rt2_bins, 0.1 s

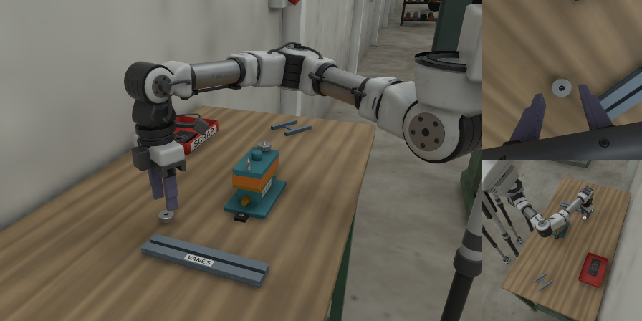R 706 136 932, -1 0 -100, -87 49 1, 46. Base. Camera 321 667 1316, 35 -83 -43, -92 -38 -2

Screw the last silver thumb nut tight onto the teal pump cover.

0 128 128 127 128 128 128 149 128 128 128
